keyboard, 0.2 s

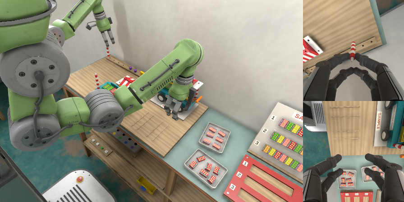R 125 561 542, 0 100 0, 65 0 76, 51, tips 18 -33 147, 18 34 147, -18 33 147, -18 -33 147. L -219 555 1063, 20 98 8, -35 -1 94, 7, tips 18 8 147, 18 -14 147, -18 -5 146, -18 7 146. Base. Camera 732, 3 69 72, 100 -4 0

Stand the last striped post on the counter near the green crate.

R> x1 L> d6 r10 s47 x7 thumb 0 -1 -1 index 0 1 -1 middle 0 2 -1 ring 0 -2 -2
